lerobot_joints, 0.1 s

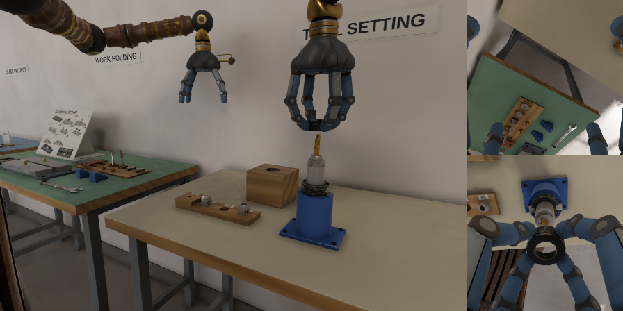R joints 56 100 -97 128 93 -78 -162, 538 -215 278, 0 0 -100, -60 -80 0, 42, tips 0 -30 179, 31 0 178, 0 32 179, -31 0 178. L joints 59 86 -81 104 88 -100 135, 671 344 329, 0 0 -100, 0 -100 0, 195, tips 0 110 179, 110 0 179, 0 -110 179, -110 0 179. Torso joints 395. Camera -46 -514 336, 70 68 -21, 70 -72 -1
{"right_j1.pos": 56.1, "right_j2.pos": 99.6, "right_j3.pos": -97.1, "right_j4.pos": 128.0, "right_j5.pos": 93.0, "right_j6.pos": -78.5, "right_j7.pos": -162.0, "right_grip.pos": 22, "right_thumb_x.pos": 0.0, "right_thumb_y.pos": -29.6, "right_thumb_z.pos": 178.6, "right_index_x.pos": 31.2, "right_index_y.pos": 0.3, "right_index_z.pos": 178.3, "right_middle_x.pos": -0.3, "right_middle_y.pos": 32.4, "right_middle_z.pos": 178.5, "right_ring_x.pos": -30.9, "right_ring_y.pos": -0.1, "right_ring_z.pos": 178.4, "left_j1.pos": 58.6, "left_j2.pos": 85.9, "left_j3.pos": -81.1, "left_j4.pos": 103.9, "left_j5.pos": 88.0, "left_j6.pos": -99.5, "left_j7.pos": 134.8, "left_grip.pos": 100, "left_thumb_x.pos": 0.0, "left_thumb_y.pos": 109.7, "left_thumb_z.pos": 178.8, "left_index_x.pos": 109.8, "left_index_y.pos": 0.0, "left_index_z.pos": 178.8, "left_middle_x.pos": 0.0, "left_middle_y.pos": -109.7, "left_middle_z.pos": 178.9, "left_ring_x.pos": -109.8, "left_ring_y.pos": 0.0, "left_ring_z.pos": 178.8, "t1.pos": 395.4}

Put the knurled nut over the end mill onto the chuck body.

{"right_j1.pos": 55.7, "right_j2.pos": 98.9, "right_j3.pos": -98.0, "right_j4.pos": 127.8, "right_j5.pos": 91.9, "right_j6.pos": -78.2, "right_j7.pos": -161.8, "right_grip.pos": 14, "right_thumb_x.pos": 0.0, "right_thumb_y.pos": -6.1, "right_thumb_z.pos": 165.7, "right_index_x.pos": -0.7, "right_index_y.pos": 0.8, "right_index_z.pos": 160.3, "right_middle_x.pos": -0.8, "right_middle_y.pos": -0.7, "right_middle_z.pos": 160.5, "right_ring_x.pos": 0.1, "right_ring_y.pos": -1.1, "right_ring_z.pos": 160.5, "left_j1.pos": 58.6, "left_j2.pos": 85.9, "left_j3.pos": -81.1, "left_j4.pos": 103.9, "left_j5.pos": 88.0, "left_j6.pos": -99.5, "left_j7.pos": 134.7, "left_grip.pos": 100, "left_thumb_x.pos": 0.0, "left_thumb_y.pos": 109.7, "left_thumb_z.pos": 178.8, "left_index_x.pos": 109.8, "left_index_y.pos": 0.0, "left_index_z.pos": 178.8, "left_middle_x.pos": 0.0, "left_middle_y.pos": -109.7, "left_middle_z.pos": 178.9, "left_ring_x.pos": -109.8, "left_ring_y.pos": 0.0, "left_ring_z.pos": 178.8, "t1.pos": 395.4}
